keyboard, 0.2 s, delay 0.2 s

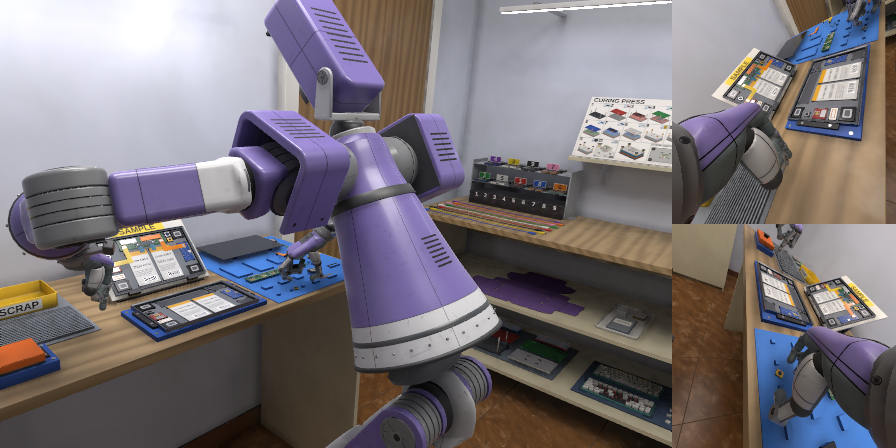R -69 495 1245, 0 100 0, -97 0 -26, 29, tips 16 16 107, 16 77 108, 7 44 74, -10 40 66. L -455 440 929, 0 100 1, 5 1 -100, 0, tips 21 -44 80, 17 -47 124, 7 -43 74, -10 -40 66. Base. Camera 1316, 1 25 97, 100 -5 0

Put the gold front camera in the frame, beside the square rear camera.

R> a1
